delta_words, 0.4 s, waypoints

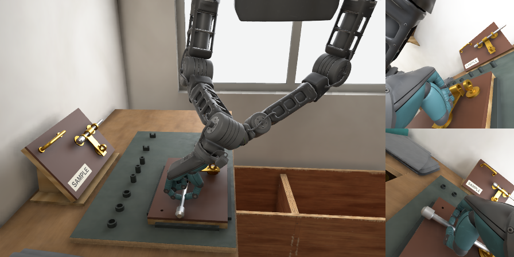R -35 494 649, 0 100 0, -99 1 13, 0, tips 18 36 106, 19 55 108, 7 45 63, -10 43 56. L 18 486 807, -51 81 -29, 71 59 39, 0, tips 21 -44 81, 17 -51 125, 6 -44 74, -10 -40 67. Camera 547, -1 41 91, 100 2 0

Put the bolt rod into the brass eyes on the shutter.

R right 1 away 11 tipaway 0t502521487i505477482m500500500r500501500 L right 2 down 9 tipaway 1 ccw 1 tipright 1t500500500i501507498m500501500r500500500
